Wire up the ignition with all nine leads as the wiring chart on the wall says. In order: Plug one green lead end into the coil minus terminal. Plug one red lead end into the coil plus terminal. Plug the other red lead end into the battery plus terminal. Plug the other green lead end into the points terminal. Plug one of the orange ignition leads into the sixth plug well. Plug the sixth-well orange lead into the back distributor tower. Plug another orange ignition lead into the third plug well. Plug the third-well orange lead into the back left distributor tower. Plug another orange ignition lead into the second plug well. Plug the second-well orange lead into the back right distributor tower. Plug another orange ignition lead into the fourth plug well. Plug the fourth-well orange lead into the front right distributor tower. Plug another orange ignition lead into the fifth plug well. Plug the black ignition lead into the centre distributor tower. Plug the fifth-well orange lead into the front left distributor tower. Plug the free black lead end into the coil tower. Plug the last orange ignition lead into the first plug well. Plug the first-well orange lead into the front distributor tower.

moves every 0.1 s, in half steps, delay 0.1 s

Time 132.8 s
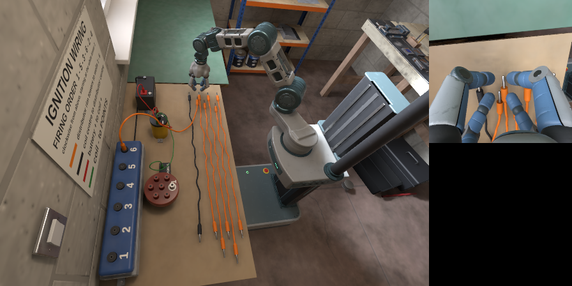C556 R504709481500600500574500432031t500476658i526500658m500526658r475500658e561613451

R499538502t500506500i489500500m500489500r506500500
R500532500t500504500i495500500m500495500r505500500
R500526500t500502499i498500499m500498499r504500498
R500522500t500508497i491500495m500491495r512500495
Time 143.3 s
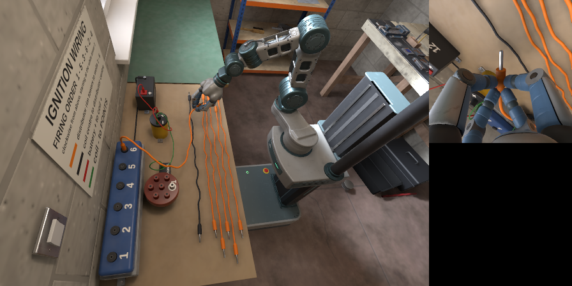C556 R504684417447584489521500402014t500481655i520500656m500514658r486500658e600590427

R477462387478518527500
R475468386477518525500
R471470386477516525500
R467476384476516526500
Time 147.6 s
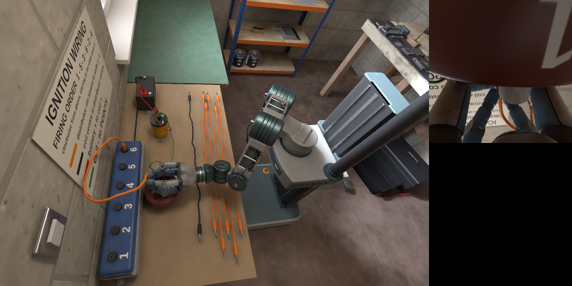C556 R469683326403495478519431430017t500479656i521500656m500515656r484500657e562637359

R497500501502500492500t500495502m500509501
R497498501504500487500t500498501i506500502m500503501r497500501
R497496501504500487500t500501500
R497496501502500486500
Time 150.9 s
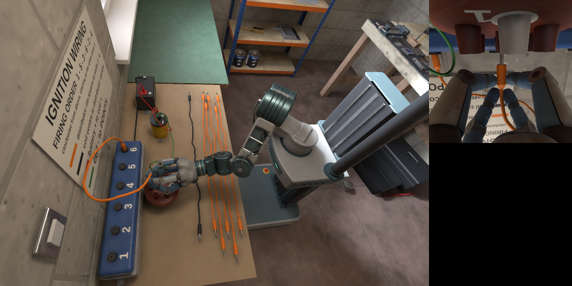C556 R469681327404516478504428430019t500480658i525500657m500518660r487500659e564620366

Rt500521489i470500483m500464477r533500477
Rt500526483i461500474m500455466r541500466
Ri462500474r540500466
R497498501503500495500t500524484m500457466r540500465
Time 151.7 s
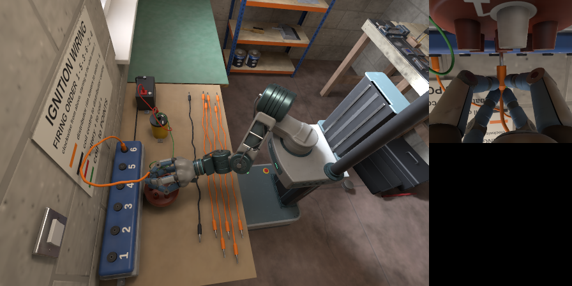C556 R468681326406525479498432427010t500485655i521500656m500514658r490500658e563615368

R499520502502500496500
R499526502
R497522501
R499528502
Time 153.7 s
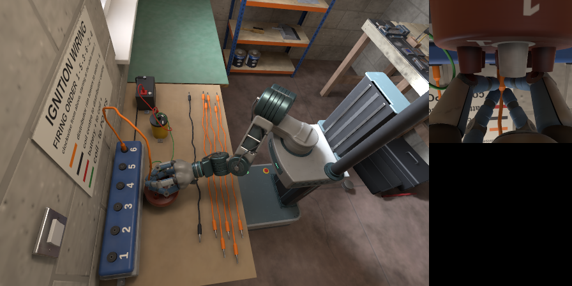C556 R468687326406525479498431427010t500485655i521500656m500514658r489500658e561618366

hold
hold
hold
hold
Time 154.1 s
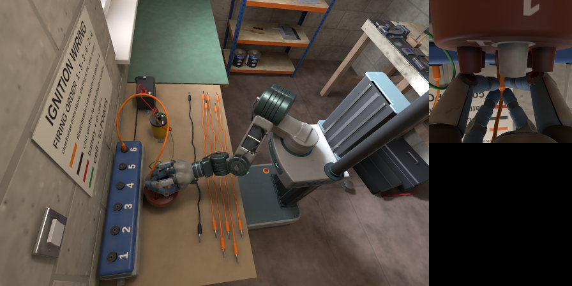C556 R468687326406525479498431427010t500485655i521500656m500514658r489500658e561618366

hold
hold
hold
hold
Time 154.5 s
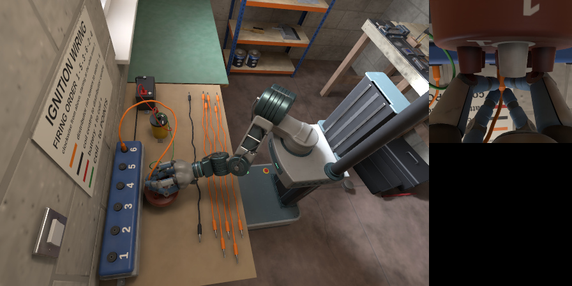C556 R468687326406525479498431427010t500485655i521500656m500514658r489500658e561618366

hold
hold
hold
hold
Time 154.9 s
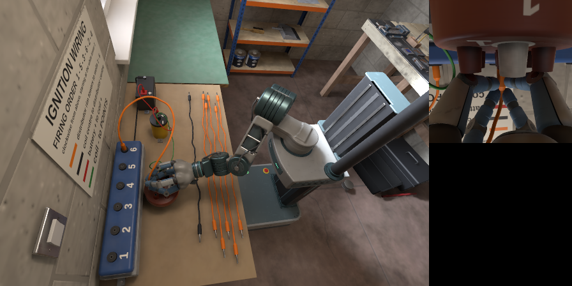C556 R468687326406525479498431427010t500485655i521500656m500514658r489500658e561618366

hold
hold
hold
hold
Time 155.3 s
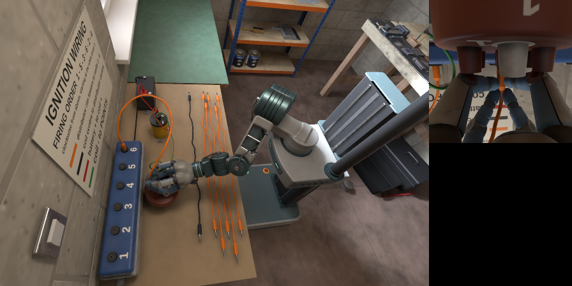C556 R468687326406525479498431427010t500485655i521500656m500514658r489500658e561618366

hold
hold
hold
hold
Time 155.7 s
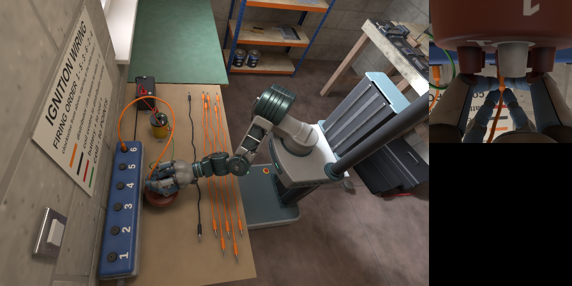C556 R468687326406525479498431427010t500485655i521500656m500514658r489500658e561618366

hold
hold
R497514501i463500474
R499504502t500516490i470500482m500466476r531500476
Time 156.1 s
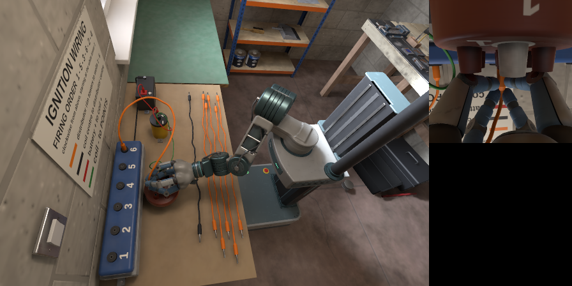C556 R468687326406526479498431427010t500485655i521500656m500514658r489500658e562618366

R499502502t500502497i488500494m500489491r508500491
Rt500491502i503500501m500509499r488500499
Rt500489503i505500502m500512500r484500500
R503502504t500489503i505500502m500512501r484500501
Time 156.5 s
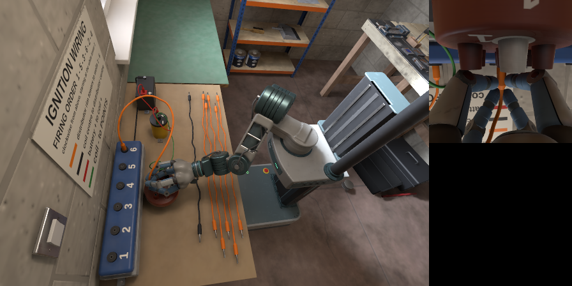C556 R468686326406527479497432427020t500480655i522500656m500518657r484500656e562617367

R527494509499502497500t500494502i505500502m500507501r491500501
R555484511496502494500t500499500i504500501m500502500r498500500
R581474506485506481500t500501500i501500500r501500500e558456537
R595470497474512467500
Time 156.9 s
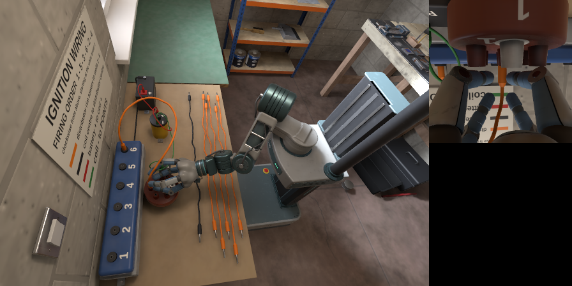C556 R475685327407530479493431428036t500472658i528500658m500527657r473500657e569612370

R598472485470518457500i499500499
R595476473467522453500
R589486463468526451500t500501500i499500500
R584494458470528452500
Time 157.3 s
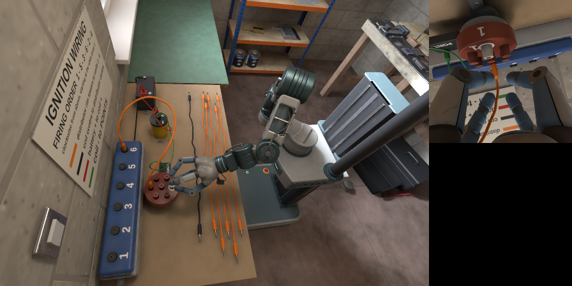C556 R495680324417552482463423448035t500473658i527500657m500527657r473500657e579601379

R577502455473530454500
R571510454473532454500
R564518455475534455500
R558524457477536456500
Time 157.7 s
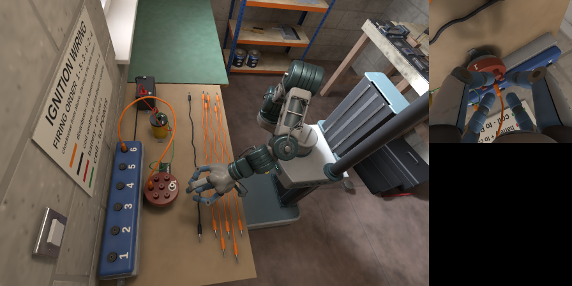C556 R511682316434574486431433474034t500474658i526500658m500527657r474500657e580600378

R554534457481538456500
R549540459485540457500
R541548462487542458500
R534552465489544459500
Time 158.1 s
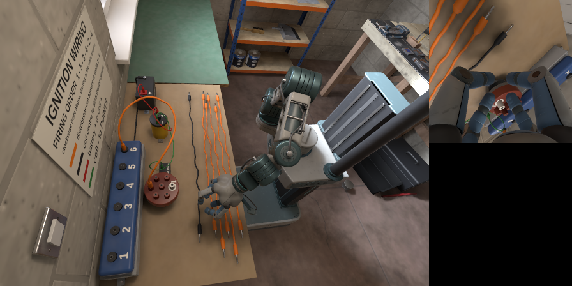C556 R522689308455589491410456504034t500474658i526500658m500527657r474500657e576603371

R527558471491544458500
R524560474495544460500
R517558479499544462500
R510554483499542464500e453546473
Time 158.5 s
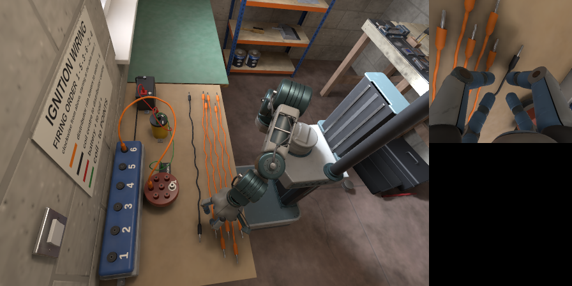C556 R529702302480598497408483535034t500474658i526500658m500527657r474500657e568610362

R503542490501536470500
R499528497501526479500
R499512497499514488500
R501504498
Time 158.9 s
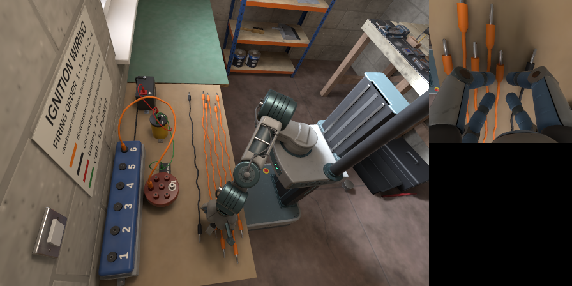C556 R530709300499600501417498555034t500474658i526500658m500527657r474500657e562616358

hold
R499502502500500500500
hold
R498510504501502498500
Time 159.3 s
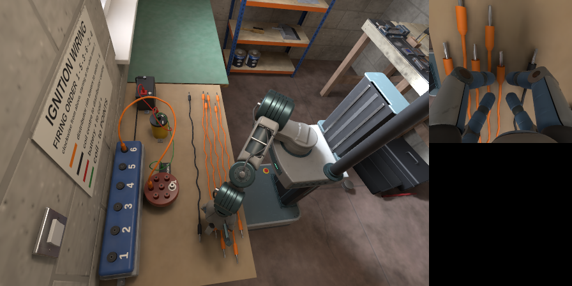C556 R530710300500600500417500556034t500474658i526500658m500527657r474500657e561616359

R497530510501504498500
R497540512500504500500
R497538507
R496528503
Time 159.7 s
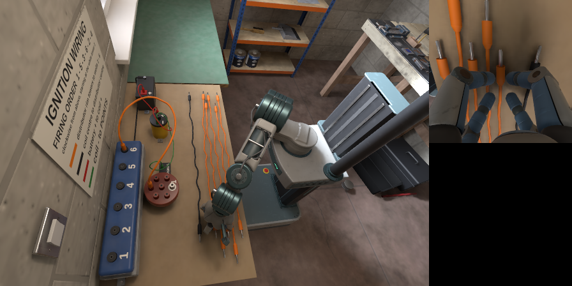C556 R530715302500600501419500558034t500474658i526500658m500527657r474500657e560618358

R494524499
R496516500
R497510501
Rt500499500
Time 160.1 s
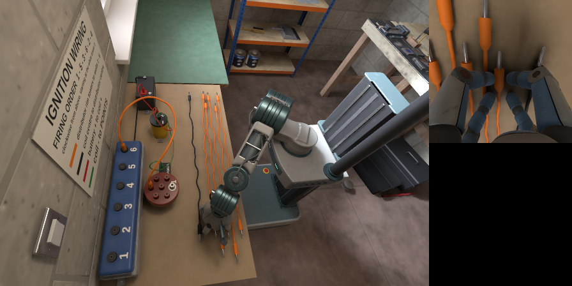C556 R529719301500600500418500558033t500475657i526500658m500527657r474500657e559620357

R497508501
Rt500498500
hold
Rt500498501
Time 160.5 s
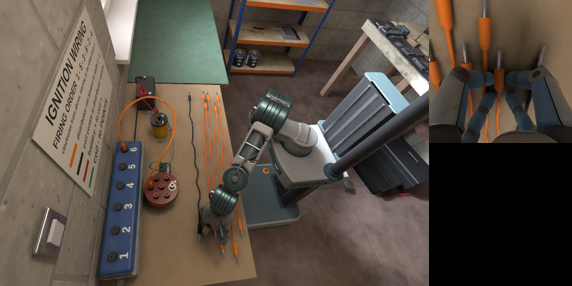C556 R529719301501600500418501558034t500474657i526500658m500527657r474500657e559620357

R498504499
hold
Rt500499502
R500504500
hold
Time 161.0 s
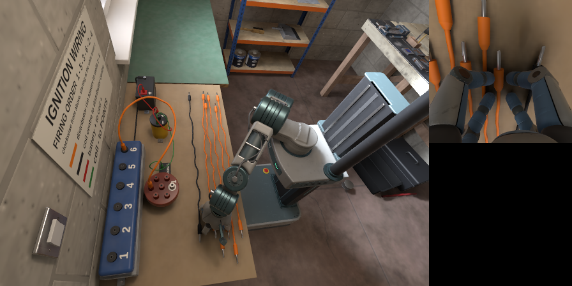C556 R529719302501600500418500558034t500474658i526500658m500527657r474500657e559620357

hold
Rt500501500i495500500m500495500r505500500
hold
Ri494500500r505500500
Ri494500500m500495500r505500500
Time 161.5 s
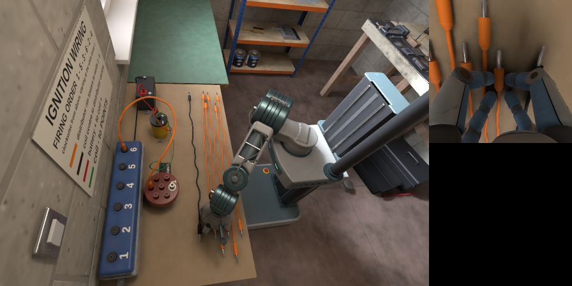C556 R529719301501600500418500558029t500475658i521500658m500522657r478500657e559620357

Ri494500500m500495500r505500500
Ri494500500m500495500r505500500
Ri500500499m500495500r506500500
Rm500495500r507500499
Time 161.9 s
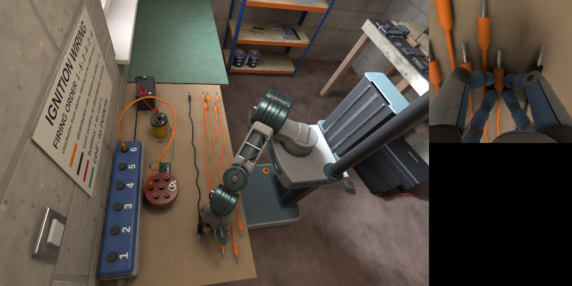C556 R529719301500600500418500558023t500474658i519500659m500517657r481500659e559620357

Rm500495500r502500499
Rm500495500r501500499
R498504499500500500500m500495500
Rm500494500
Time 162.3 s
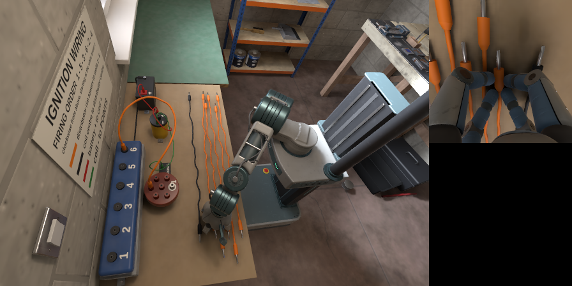C556 R529719302500600500419500558020t500474658i520500658m500513658r481500658e559620357

Rt500504498i495500498m500495497r506500497
Rt500512495i483500492m500483490r519500491
Rt500520490i473500484m500472480r530500482
Rt500522489i470500481m500468477r533500478
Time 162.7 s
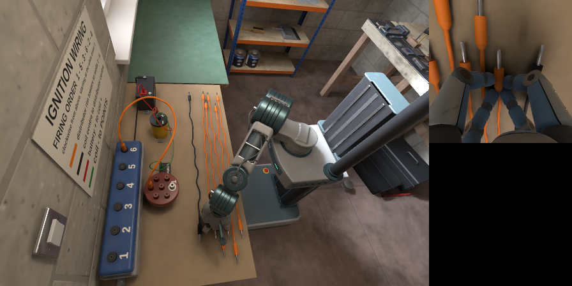C556 R529719302500600500419500558016t500477657i516500656m500511658r483500658e559620357

Rt500521489i471500481
hold
R502492501
R503468499500496504500
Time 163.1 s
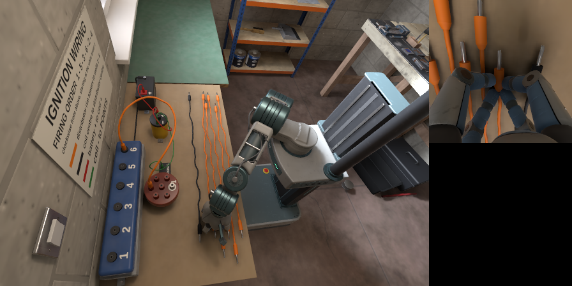C556 R529719302500600500419500558015t500477656i515500656m500511657r484500657e559619357

R501438498502488514500t500516492i477500486m500474482r527500483
R503414499503476526500t500514493i480500488m500477485r524500486
R498406499505468536500t500516492i477500486m500474483r527500484
R494410499509464542500t500519491i474500484m500471480r530500481
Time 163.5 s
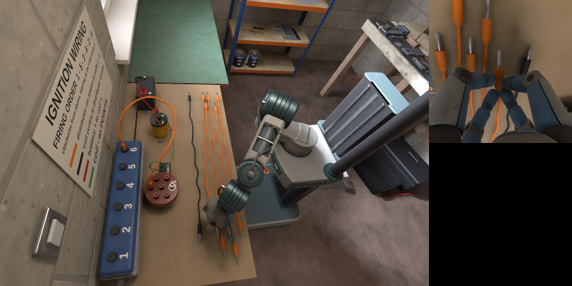C556 R528703301484599500412486546015t500477656i515500656m500511658r484500657e567611361

R485420499512464544500t500520489i472500481m500469477r532500478
R475430501516464545500
R465440503519466544500
R454448502520466545500
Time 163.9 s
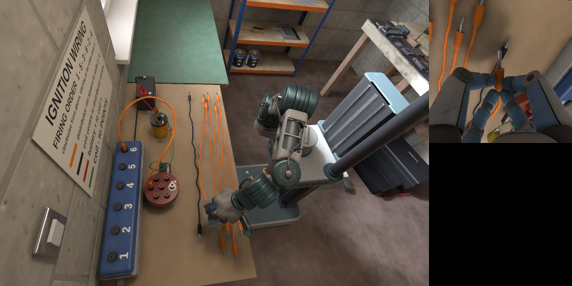C556 R522688302455589501413456521015t500478656i515500656m500511657r484500657e576605360

R446456501525468545500
R436460500527470546500
R426466502529472545500
R416470504530474543500
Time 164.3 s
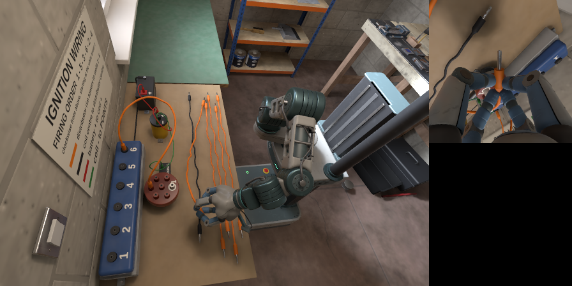C556 R509679302430571503429430493015t500478656i515500656m500511657r484500657e578606355

R407476504532476544500e484530468
R399482502532478544500
R390486503534480545500
R383490504536482544500
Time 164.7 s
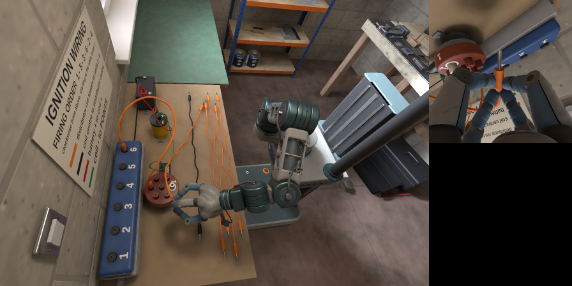C556 R488675303412547504455418466015t500478656i515500656m500511657r484500657e573612348

R381494503537484542500
R378500504536488541500
R380502505536490541500
R386508503536492540500
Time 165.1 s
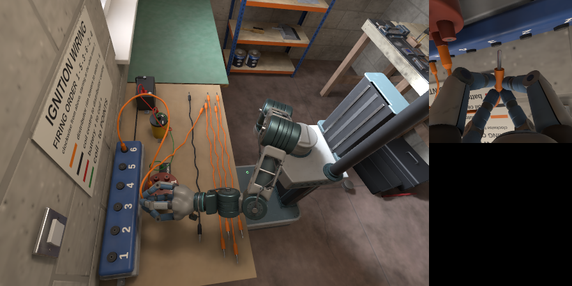C556 R463673304402519505482421442014t500478656i515500656m500511657r484500657e561625339

R396512503532494535500
R419516503522498524500
R445514504509498513500
R475508501504498506500
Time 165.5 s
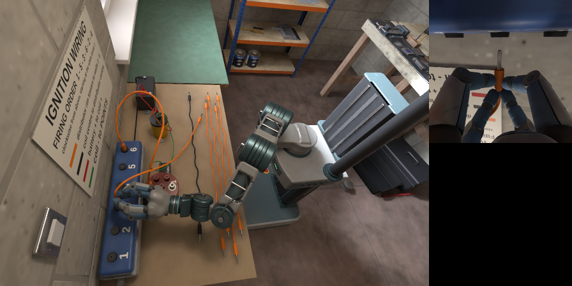C556 R446676304400501505496429430014t500478656i515500656m500511657r484500657e551638333

hold
Rt500519491i473500483m500470479r531500480
R497500501t500514494i480500489m500477486r524500487
R497500501
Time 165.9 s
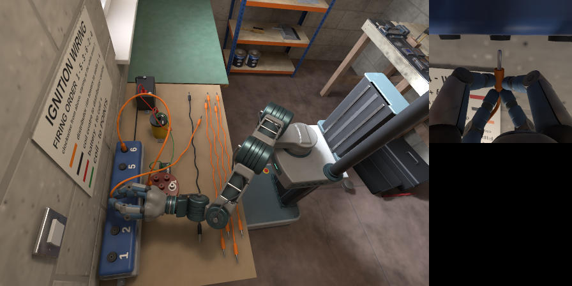C556 R445676304400500504497430429015t500477656i515500656m500511657r484500657e550639333

Rm500477485r524500486
Ri480500488
hold
hold
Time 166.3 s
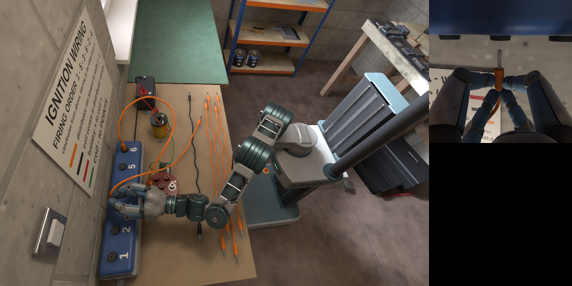C556 R445676304400500504497430429015t500477657i516500656m500511658r484500658e550639333

hold
hold
R498504499501500498500
R497508496504500497500
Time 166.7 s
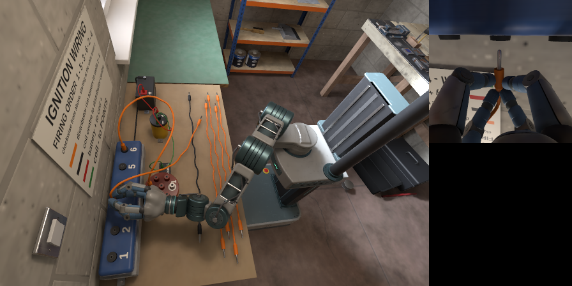C556 R445676304400500504497430429015t500477657i516500656m500511658r484500658e550639333

R499510497
R500510500
R500510500
R500514500
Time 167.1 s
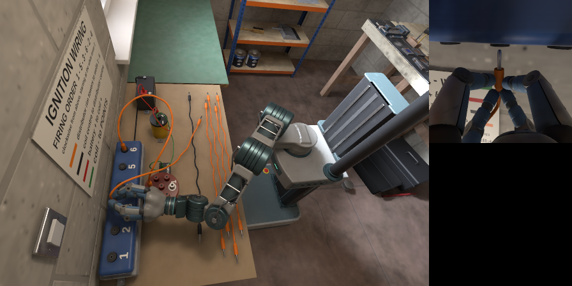C556 R445678304400501504496431428015t500477657i516500656m500511658r484500658e549641333

R500518500
R500522500
R500526500
R500524500501500498500t500517492i477500486m500474483r527500484
